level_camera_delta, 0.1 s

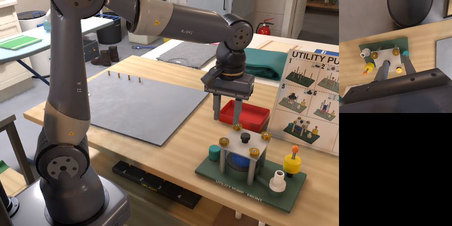R 131 442 683, -1 100 0, -89 -1 46, 40. Base. Camera 651, -2 53 85, 100 4 0

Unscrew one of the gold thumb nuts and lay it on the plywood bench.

R500507500500549500500
